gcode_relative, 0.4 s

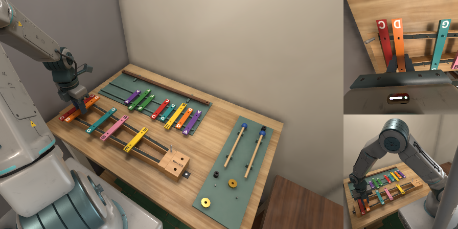R 337 378 879, -1 -1 -100, 0 -100 1, 20. Camera 67 -213 1436, 58 36 -73, 53 -85 1

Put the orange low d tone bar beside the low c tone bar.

G91 G1 X0.1 Y-0.2 Z-8.9 A0.0 B0.0 C0.0 S13.2
